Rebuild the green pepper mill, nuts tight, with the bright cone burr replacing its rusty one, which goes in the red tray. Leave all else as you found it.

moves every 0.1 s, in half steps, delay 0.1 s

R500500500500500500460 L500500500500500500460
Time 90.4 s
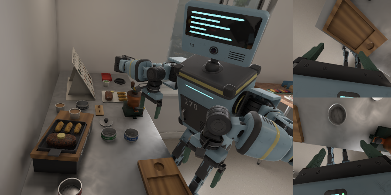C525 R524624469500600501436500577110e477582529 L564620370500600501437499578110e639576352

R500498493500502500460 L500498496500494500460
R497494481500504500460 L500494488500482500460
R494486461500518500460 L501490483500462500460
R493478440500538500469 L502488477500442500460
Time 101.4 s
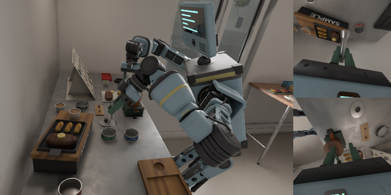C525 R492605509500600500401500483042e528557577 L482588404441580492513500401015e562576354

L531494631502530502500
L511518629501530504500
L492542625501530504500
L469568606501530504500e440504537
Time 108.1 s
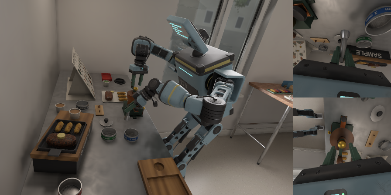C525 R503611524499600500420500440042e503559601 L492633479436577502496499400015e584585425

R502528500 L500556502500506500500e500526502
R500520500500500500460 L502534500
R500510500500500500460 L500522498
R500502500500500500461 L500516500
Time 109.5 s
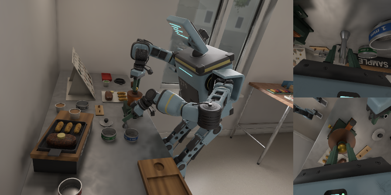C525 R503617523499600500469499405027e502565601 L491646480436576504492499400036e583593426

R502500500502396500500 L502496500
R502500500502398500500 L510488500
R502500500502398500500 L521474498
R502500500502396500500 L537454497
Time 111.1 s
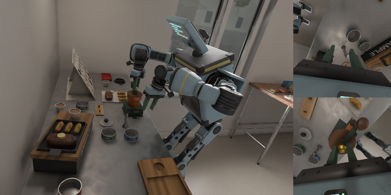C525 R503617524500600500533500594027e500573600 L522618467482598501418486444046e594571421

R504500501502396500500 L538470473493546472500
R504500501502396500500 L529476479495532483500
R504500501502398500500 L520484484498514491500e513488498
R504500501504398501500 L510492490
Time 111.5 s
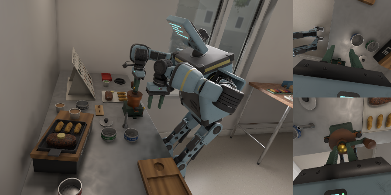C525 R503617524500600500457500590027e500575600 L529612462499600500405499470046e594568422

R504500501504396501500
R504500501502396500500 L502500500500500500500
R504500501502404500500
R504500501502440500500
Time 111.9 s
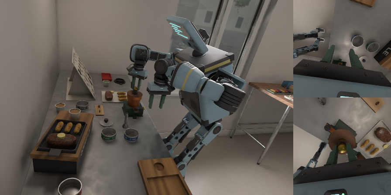C525 R503617524500600500406500535027e500576600 L529611461500600500404500471046e596567422

R504500501502478500500
hold
hold
R504500501502502502510
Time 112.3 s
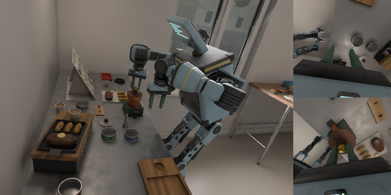C525 R503617524500600500402500517027e500576600 L529611461500600500404500471046e596567422

R504500501502502502509
R504500501502506500500
R500500500500518500500
R498500500500552500500
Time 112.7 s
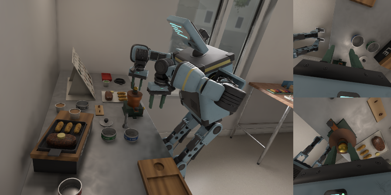C525 R503617524500600500402500521036e500576599 L530611461499600500404499470046e596567422

R498500500500586500500e501490504
R500500500498602500500
R500500500498606500500
R500502500500606500500
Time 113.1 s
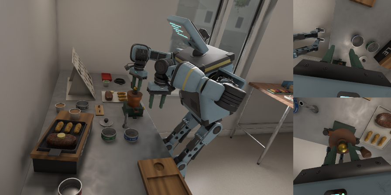C525 R503617524500600500434500575036e500575600 L530611461499600500404499470046e596567422

R500498500500604500500
R500498500498604500500
R500500500498606500500
R500500500498606500500e500490502
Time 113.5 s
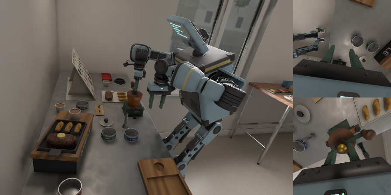C525 R503617524500600500508500600036e500574600 L530611461499600500404500471046e596567422

R500500500498606500500
R500500500498606500500 L500500500
R500498500498604500500
R500500500500604500500
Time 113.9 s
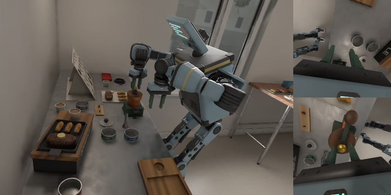C525 R503617523500600500577500564036e500573600 L529611461499600500404499471046e596567421

R500500500500604500500e502486498
R500500500498606500500
R500500500498606500500
R500502502498606500500
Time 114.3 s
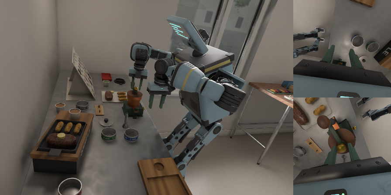C525 R503617524500600499599500490036e500570601 L529611461499600500404499470046e596567422

R498500500498604500500
R500500500498606500500
R500500500500606500500e504482503
R500500500500604498500
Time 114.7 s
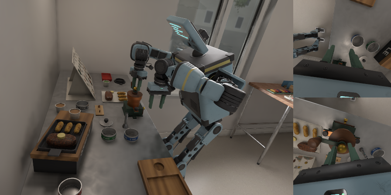C525 R503617524500600499562500421036e501569601 L529611461499600500404499471046e595567422

R500498500498604500500
R500500500498606500500
R500500500498606500500
R500500500500606500500
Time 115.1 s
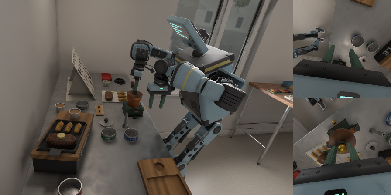C525 R503617524500600499487499401036e501566601 L529611461499600500404500471046e596567422

R500500500500598500464
R500500500498560500500
R500500502500522498500
hold
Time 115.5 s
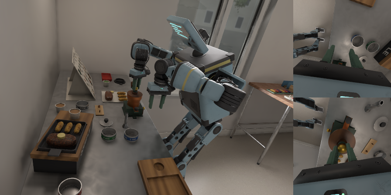C525 R503617523499600500436499423026e502564601 L529611461499600500404500470046e596567422

R500500502500500500500
hold
R500500502500492500500
R500500502500456500500
R500500502502416500500
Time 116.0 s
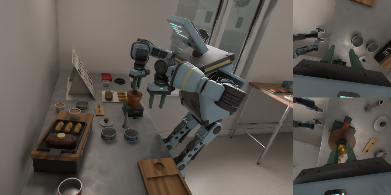C525 R503617523500600500437499423026e502564601 L529611461499600500404499470046e596567422

R500500502502396500500
R500500502502392500500e498508498
R500500500502394500500
R500500500502394500500
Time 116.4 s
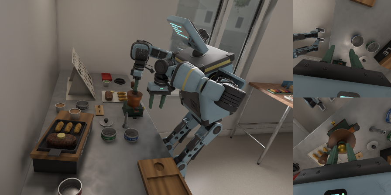C525 R503617523500600499502499400026e501567601 L529611461499600500404499471046e596567422

R500500500502394500500
R500500500502392500500
R500500500502392502500
R502500498502394502500
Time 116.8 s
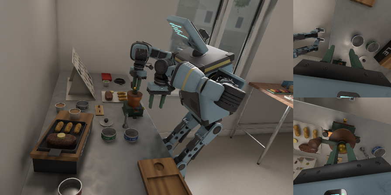C525 R503616524500600499574499433026e501569601 L529611461499600500404499471046e596567422

R502500498502394500500
R502500498502392500500
R502500498502392500500
R502500498500394500500
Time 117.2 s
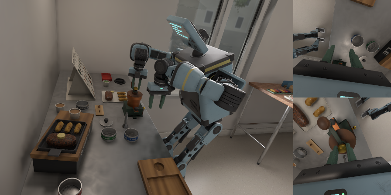C525 R503616524500600500600500507026e500572601 L529611461499600500404500471046e596567422

R504500499500394500500e500500500
R504500499502394500500
R504500499502392500500
R504500499500392500500
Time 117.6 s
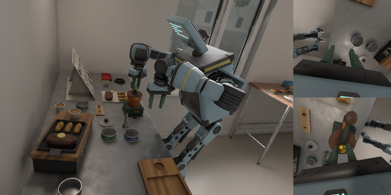C525 R503616524500600500565500576026e500572600 L529611461500600500404500470046e596567422

R504500499500392500500
R506500499502392500500
R506500501502394500500
R506500501502392500500
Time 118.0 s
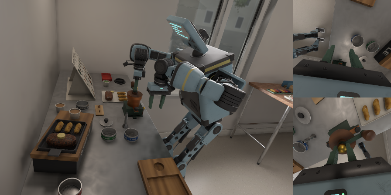C525 R503616524500600500489500599026e500574600 L529611461500600500404500470046e596567422

R506500501502392498500
R506500501504394499500
R506500501504394501500
R504500503502400500500
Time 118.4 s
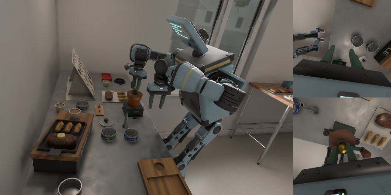C525 R503616523500600500421500561026e500576599 L529611461500600500404500470046e596567422

R504500503502436500500
hold
R504500503502496500500
hold
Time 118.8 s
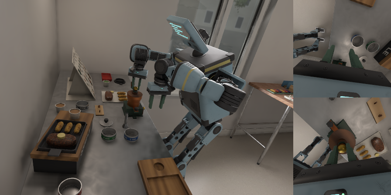C525 R503616523500600500402500518026e500576599 L529611461499600500404500470046e596567422

hold
R504500503502502500510
hold
R502500500500506500500
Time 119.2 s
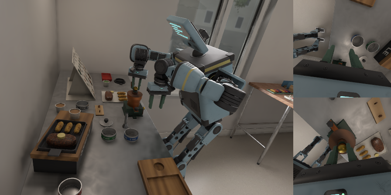C525 R503616524500600500402500517034e500576599 L529611461499600500404500471046e596567422

R500500500500518500500
R500500500500552500500
R500500500500586500500
R500500500500602500500e500492498
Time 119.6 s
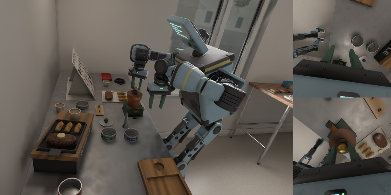C525 R503616524500600500407500536036e500576599 L529611461499600500404499471046e596567422

R500500500500604500500
R500500500498606500500 L500500500
R500498500498606500500
R500500500498604500500e501488504
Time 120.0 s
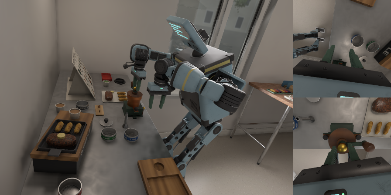C525 R503616524500600501459499591036e500575599 L529611461499600500404499470046e595567422

R500500500498604500500
R500500500500606500500
R500502500500606500500
R500500498498606500500
